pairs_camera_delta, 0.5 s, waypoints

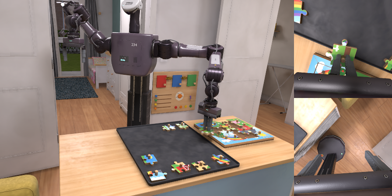R -422 -222 1265, -5 96 28, -95 -13 27, 110. L 319 158 1157, -5 96 28, -65 -24 72, 11. Base. Camera 547, 5 -96 -28

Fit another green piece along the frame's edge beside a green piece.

R: position x=+0 y=+0 z=+0 rotation rx=+0.0 ry=+0.0 rz=-0.1 | L: position x=+41 y=-17 z=+67 rotation rx=+2.1 ry=-39.9 rz=-11.3 grip=-11 | base forward=+0 left=+0 turn_left=+0.0
